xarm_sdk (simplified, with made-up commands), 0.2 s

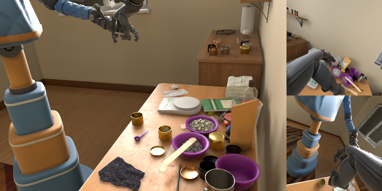R 418 -380 463, -11 4 -99, -17 98 6, 12, tips 17 26 107, 26 67 109, 6 44 75, -13 40 66. L 495 -212 420, -14 -82 -55, -99 17 0, 81, tips 17 2 124, 28 -96 124, 6 -95 125, -13 -40 67. Camera 119 -1286 667, 34 84 -43, 91 -41 -9
right.set_servo_cartesian([418.0, -379.8, 462.6, 176.7, -5.8, -169.8])
right.set_gripper_position(110)
right.move_thumb(17.5, 26.3, 107.4)
right.move_index(25.8, 66.5, 108.5)
right.move_middle(5.6, 43.8, 74.7)
right.move_ring(-13.1, 40.1, 66.5)
left.set_servo_cartesian([495.1, -211.6, 420.2, -179.9, -56.4, -99.8])
left.set_gripper_position(714)
left.move_thumb(16.8, 1.7, 123.9)
left.move_index(28.1, -95.6, 124.3)
left.move_middle(5.6, -95.3, 124.7)
left.move_ring(-13.1, -40.3, 67.3)

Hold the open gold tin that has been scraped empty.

right.set_servo_cartesian([417.6, -379.8, 453.9, 176.7, -5.8, -169.8])
right.set_gripper_position(111)
right.move_thumb(17.4, 26.1, 107.1)
right.move_index(25.7, 66.6, 108.6)
right.move_middle(5.6, 43.2, 75.4)
right.move_ring(-13.0, 40.1, 66.4)
left.set_servo_cartesian([494.7, -211.4, 411.4, -179.9, -56.4, -99.8])
left.set_gripper_position(716)
left.move_thumb(16.8, 2.0, 123.9)
left.move_index(28.0, -95.6, 124.1)
left.move_middle(5.6, -95.9, 124.7)
left.move_ring(-13.1, -41.1, 66.8)
